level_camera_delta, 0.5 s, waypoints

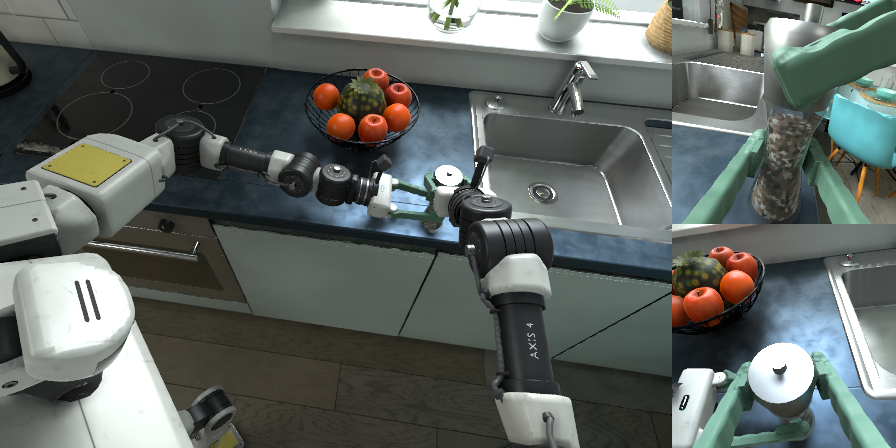R 242 617 529, 4 56 83, 100 0 -4, 55. L 246 704 524, 98 15 -13, -13 0 -99, 35. Camera 769, 1 83 56, 100 -1 0

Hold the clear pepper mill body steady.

R503501501500545500491 L501500501500500500466
